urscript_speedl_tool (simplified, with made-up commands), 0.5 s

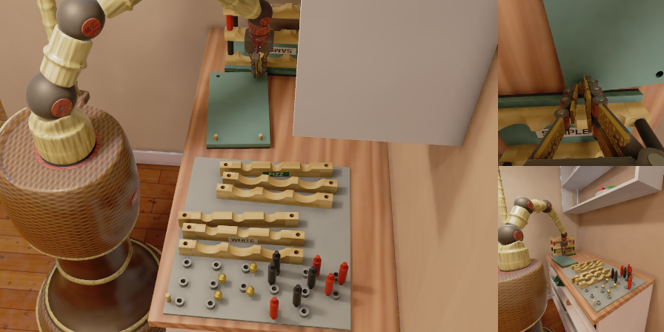R 26 1428 1666, 1 98 20, -100 -1 10, 10. Base. Camera 1484, 0 76 65, 100 1 0

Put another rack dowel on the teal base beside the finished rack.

speedl(in_tool([0.006, 0.002, 0.018, -0.01, 0.03, 0.01]), a=5)
rq_move(255)
set_base([0.000, 0.000, 0.000])
